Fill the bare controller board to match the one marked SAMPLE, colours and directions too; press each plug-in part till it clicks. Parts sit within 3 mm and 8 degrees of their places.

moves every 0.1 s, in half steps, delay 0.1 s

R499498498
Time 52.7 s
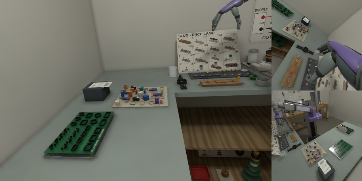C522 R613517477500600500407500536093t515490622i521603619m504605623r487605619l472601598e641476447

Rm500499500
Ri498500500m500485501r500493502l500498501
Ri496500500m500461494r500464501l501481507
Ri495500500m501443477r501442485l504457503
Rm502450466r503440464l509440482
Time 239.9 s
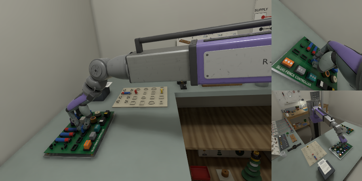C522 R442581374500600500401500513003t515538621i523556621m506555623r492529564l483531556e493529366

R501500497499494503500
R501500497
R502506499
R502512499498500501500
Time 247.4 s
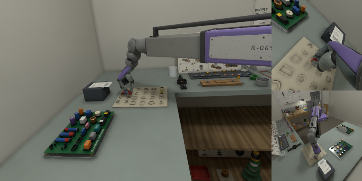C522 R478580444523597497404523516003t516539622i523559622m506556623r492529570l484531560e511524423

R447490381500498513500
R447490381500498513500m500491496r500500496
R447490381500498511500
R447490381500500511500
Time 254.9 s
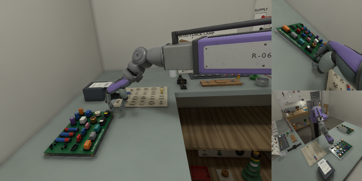C522 R476578403494600498400494506013t515535621i524565623m506561622r491531578l482532570e526528391

R587500601502506495500t500502500i499500500m500499500r500500499l500500501
R586500597501504496500t501508498i500498500m500496499r500499496l501500497
R586498597501504496500t501511496i500497499m500495498l502499496
R589498600502506495500t499496501i501499500m500502501r500500501l500501501
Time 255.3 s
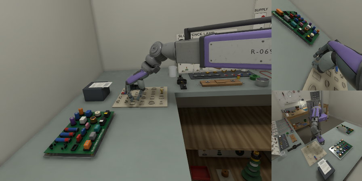C522 R494578424496600498401496510005t516540620i523562622m506558622r491530576l482531568e541527407

R588500598502506495500t499492502m500504501r500501502
R588500598502506495500l500501502
R585500595l501500501
R578502587501504496500
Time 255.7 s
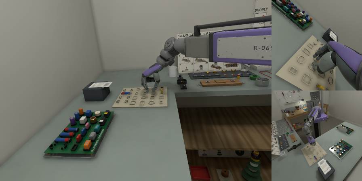C522 R513578445498600500401498513014t515533622i524563623m506562623r491531578l482532570e555527424

R567504576l500500501
R550506556501502497500
R532506535
R516504515
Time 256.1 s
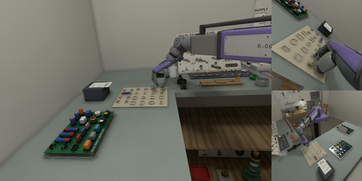C522 R524580458499600500401499515015t515533622i524563623m506562623r491532578l482532570e563528435

R506500504
hold
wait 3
R499500498
R499500496
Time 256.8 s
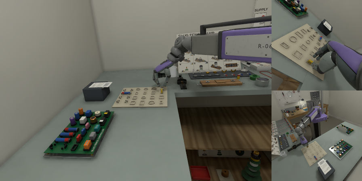C522 R525580459500600500401500515015t515533622i524563623m506562623r491532578l482532570e564528435

hold
hold
hold
R499510498
R499522496499502498500
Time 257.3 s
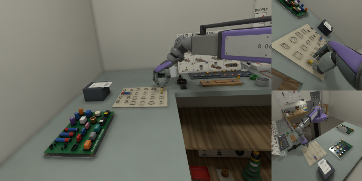C522 R525580458500600500401500515015t515533622i524563623m506562623r491532578l482532570e563529435

R499524498
R500522500t500501500m500499500
R500516500t500505500i500497500m500496500
R500508500m500496500
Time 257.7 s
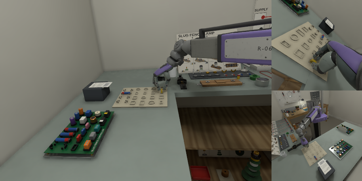C522 R525586458501600500401501516014t515533622i524563623m506562623r491532578l482532570e563533435

R502504499t500504500m500495500
Rt500504500i500497499m500495500
Ri500495499m500495500
Rt500499500i500497500m500501500
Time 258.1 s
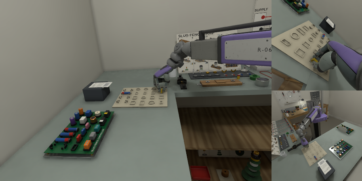C522 R525587458501600500401501516006t515537622i524559622m506557623r491532578l482532570e563533435

Rt501506497i499501500m500498498r500500499l501500500
Rt501512495i499499500m499494497r500499496l501500497
Rt502517493i498496499m499491496l502499496
R499496498t501514494i499494498r500499496
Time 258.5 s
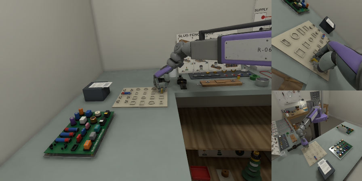C522 R525587458501600500401501516004t515539621i524559622m506557623r492531576l482532568e563533435

R492486490t501515494i499493498m500490496r500499496l502500496
R484478478r500499496l501499496
R462480454r500499496l501499496
R443486429t501514494r500499496l501499496
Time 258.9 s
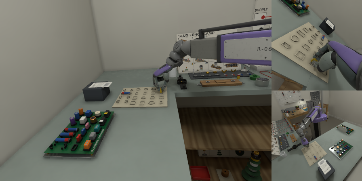C522 R522584455501600500401501516003t515539621i524559622m507556623r492530572l483531563e559531430

R428488411r500499496l501500497
R421488405501498502500r500499496l501500497
R421488403501498502500r500499496
R421490403
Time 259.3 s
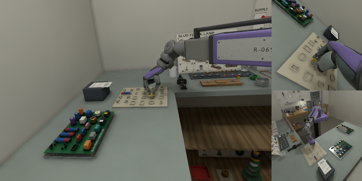C522 R506581436501600500401501515003t515539621i524558622m507556623r492529568l484530559e546529412

R421490403r500500496l500501499
R421490403
R420492401
R420492401
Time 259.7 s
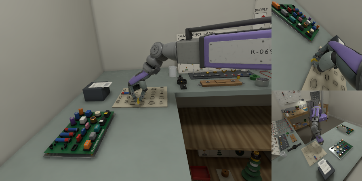C522 R488579415501600501401501515003t515539621i524558622m507556623r492528565l483531557e532527395

R421490405499498503500
R421490403
R421490403
R421490403
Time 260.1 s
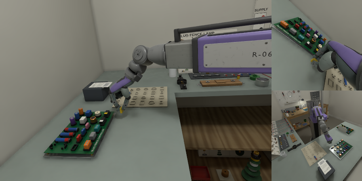C522 R471578394500600500401500514003t515539621i524558622m507556623r492528565l483531557e518526378

R421492405
R421490403
R421490405
R424492406498498501500
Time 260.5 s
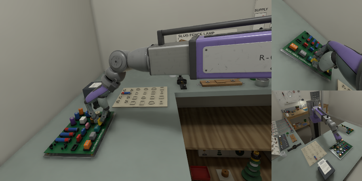C522 R453576373500600500401500514003t515539621i524558622m507556623r492528565l483531557e502524361

R432498418
R447508436
R472522463t501513495m498490495r500501498
R492528488
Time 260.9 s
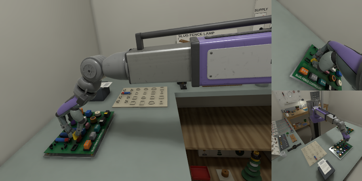C522 R439577356501600500401501514003t515539621i524558622m507556623r492528565l483531557e491526350

R503518501
hold
hold
hold
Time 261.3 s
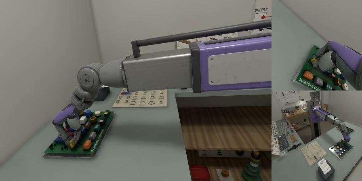C522 R439581356500600500401500514003t515539621i524559622m506556623r492529564l483531557e491528350

hold
hold
R501498504
hold
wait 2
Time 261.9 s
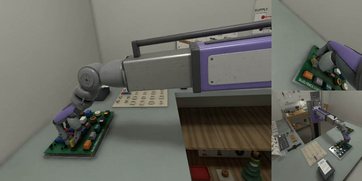C522 R439581356500600500401500514003t515539621i524559622m506556623r492529564l483531557e491529350

R504496499501488504500
R506496498501478508500
R506498500500480506500t500513495
R504500501499488504500
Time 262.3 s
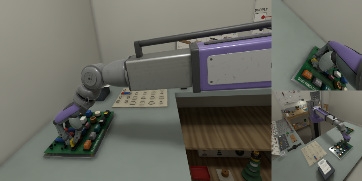C522 R439581356497600500400497502003t515539621i524558622m506556623r492529564l483531557e493529352

R503502501499494503500
R503502501
R503508501
R502512499
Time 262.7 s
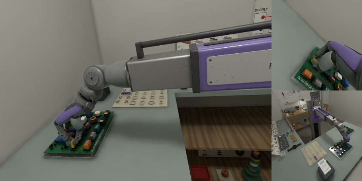C522 R439582356496600500400496499003t515539621i524558622m506556623r492529564l483531557e494531353

R503510501
R503506501
hold
hold
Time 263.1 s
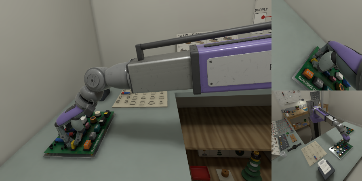C522 R439583356495600500400495499003t515539621i524558622m506556623r492529564l483531557e494531353

R503508501t500516494i499492498m500489495
R503514501t501523489i498488496m499486492
R503520501t501524488m499485492
R501522502t502525488i497488496
Rt502524489i497487496
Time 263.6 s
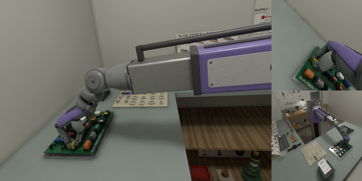C522 R439584355495600500400495499002t515540621i524558622m503555622r492529564l483531557e494533353

hold
hold
hold
R503502501t500512495i499493498m500492496r500500499
